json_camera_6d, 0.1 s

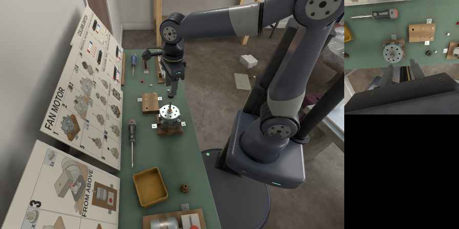R -4 -101 718, -5 67 75, -36 -71 61, 46. Base. Camera 652, 5 -66 -75
{"arm": {"position": [-0.004, -0.101, 0.718], "rotation": [-0.932, 0.240, -0.273, -0.360, -0.707, 0.608], "gripper": 0.046}, "base": [0.000, 0.000, 0.000]}

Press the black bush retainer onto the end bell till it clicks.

{"arm": {"position": [-0.004, -0.110, 0.742], "rotation": [-0.868, 0.342, -0.360, -0.494, -0.664, 0.561], "gripper": 0.046}, "base": [0.000, 0.000, 0.000]}
